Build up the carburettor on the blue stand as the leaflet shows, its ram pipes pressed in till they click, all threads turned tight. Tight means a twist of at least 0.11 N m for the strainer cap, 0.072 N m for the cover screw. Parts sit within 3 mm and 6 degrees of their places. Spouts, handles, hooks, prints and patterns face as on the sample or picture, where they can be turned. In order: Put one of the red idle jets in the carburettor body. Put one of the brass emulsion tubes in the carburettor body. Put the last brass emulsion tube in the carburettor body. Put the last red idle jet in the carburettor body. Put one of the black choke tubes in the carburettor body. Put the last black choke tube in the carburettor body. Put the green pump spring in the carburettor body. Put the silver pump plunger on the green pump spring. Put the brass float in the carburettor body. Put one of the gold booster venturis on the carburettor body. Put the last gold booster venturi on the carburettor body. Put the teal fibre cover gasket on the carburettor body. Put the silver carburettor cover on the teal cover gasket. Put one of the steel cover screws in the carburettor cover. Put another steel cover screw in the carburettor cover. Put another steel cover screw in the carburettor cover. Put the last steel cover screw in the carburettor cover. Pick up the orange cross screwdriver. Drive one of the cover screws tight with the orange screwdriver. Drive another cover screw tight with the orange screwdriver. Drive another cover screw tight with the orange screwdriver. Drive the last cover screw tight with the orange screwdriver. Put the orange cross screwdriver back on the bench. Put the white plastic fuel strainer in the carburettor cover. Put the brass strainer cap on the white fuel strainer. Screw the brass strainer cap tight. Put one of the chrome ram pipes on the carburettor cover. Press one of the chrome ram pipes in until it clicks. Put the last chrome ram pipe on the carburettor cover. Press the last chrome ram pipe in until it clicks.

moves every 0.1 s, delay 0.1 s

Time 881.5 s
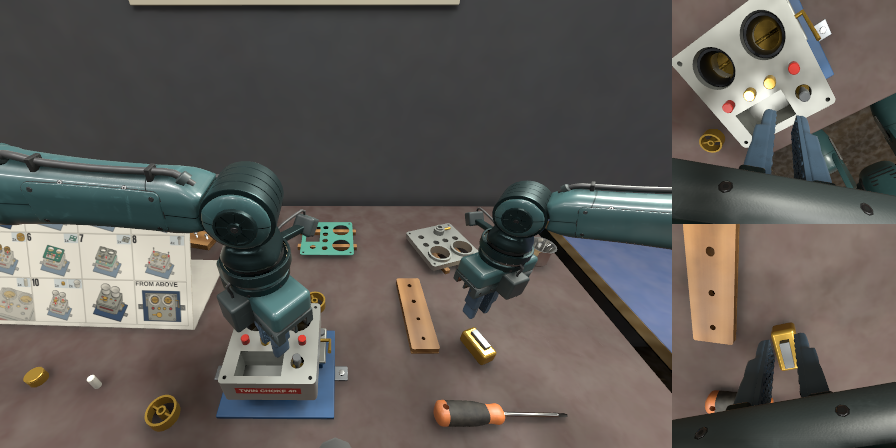C537 R565615334500600500593500538021e619537286 L476592310500600501569500428025e399531299 E500537

R503504490 L444509501500517500500
R501502496 L444516501499517501500
L445520501500518501500
L446522500500518500500
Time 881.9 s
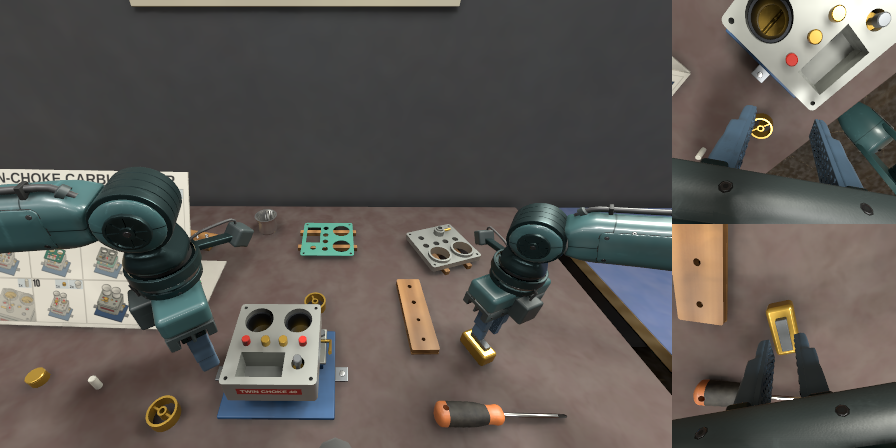C537 R566617330500600500593500538021e621538284 L452597310500600500548500412054e380538280 E500537

L448521499500516500500
L451520499500513501500
L462515499500509501500
L475509500500506501500
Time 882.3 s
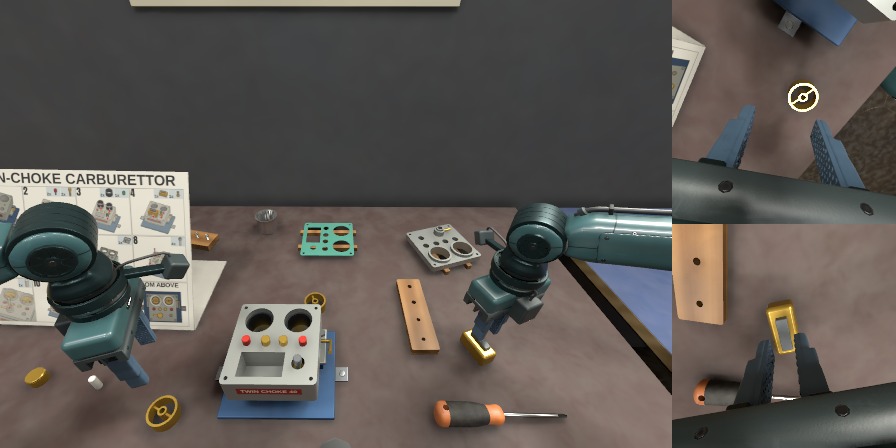C537 R566617330500600500593500538021e621538285 L429606310500600500528500404054e371543261 E500537

L487505500
L495502500500501500500
L499500500
hold
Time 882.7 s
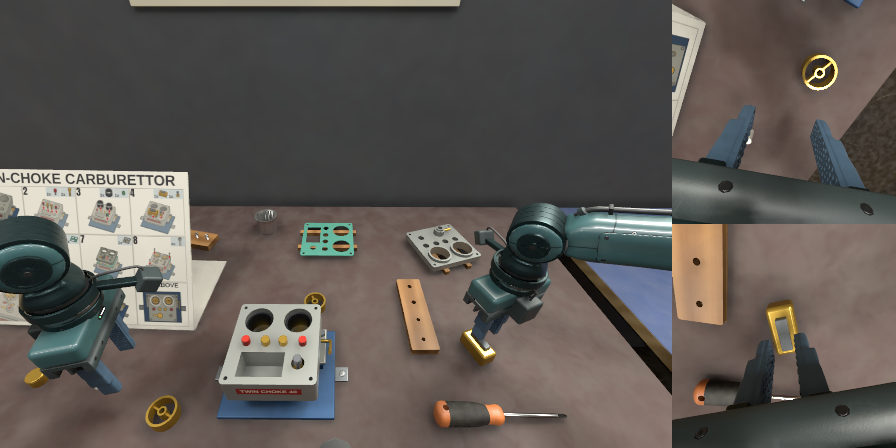C537 R566617330500600500593500538021e621538285 L424608310500600500524500403054e370543258 E500537

hold
hold
R500504500500501500500
R501509500
R501513500500501500500
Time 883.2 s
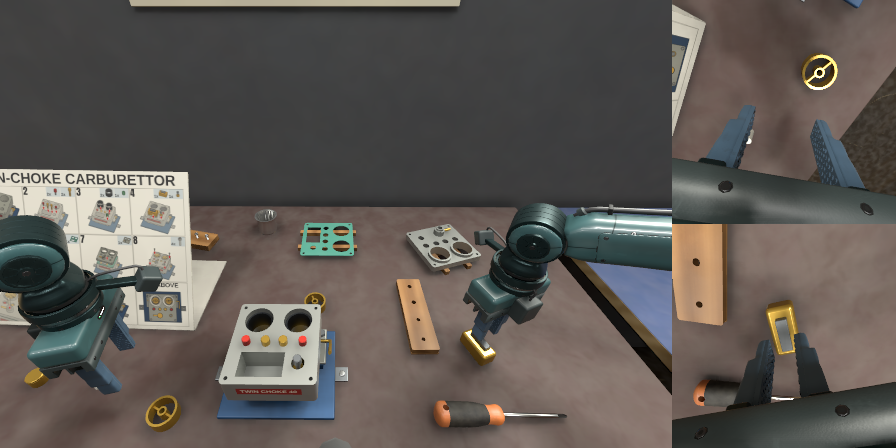C537 R566618330500600500593500537021e621539285 L424608310500600500524500403054e370543259 E500537

R500514500500501500500
R500511500
R500507500
R500504500
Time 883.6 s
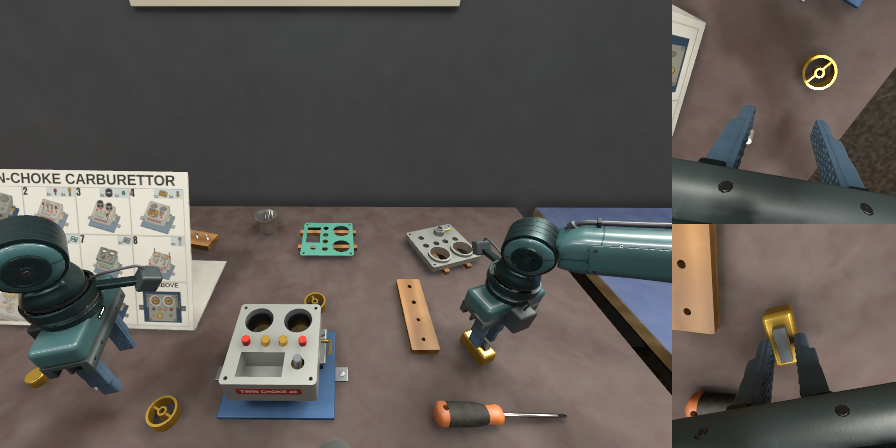C537 R566624330500600500593500536021e620541286 L424608310500600500524500403054e370543259 E500537

hold
hold
R500499500500500500487
hold
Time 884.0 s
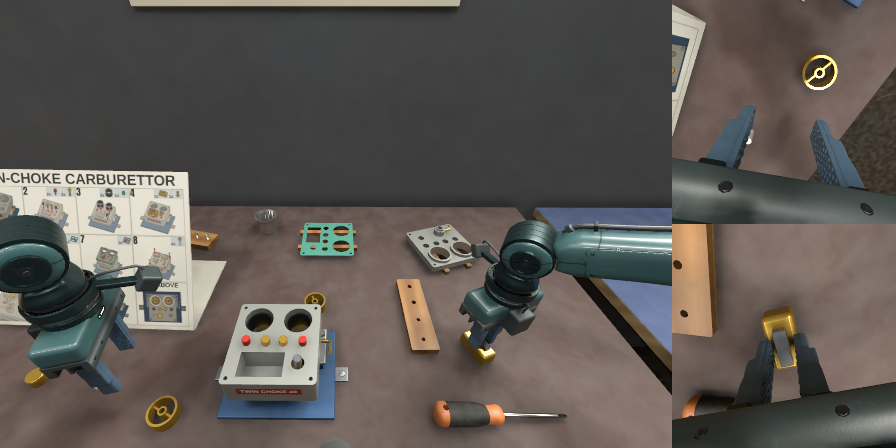C537 R566624330500600500593500536020e620541286 L424608310500600500524500403054e370543259 E500537

R500500500
hold
hold
R500500500500500500497
R500500500500500500497
R500500500500500500504
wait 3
R500495500
